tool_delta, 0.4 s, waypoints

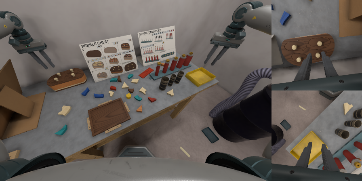R 496 361 525, 0 100 1, -90 0 44, 32. L -605 393 525, 0 100 0, -90 0 -44, 32. Base. Head 0 52. Camera 579, 0 79 62, 100 0 0

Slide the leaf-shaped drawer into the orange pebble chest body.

R499500501500500500500 L509500484500502499500 B500500500 E498499
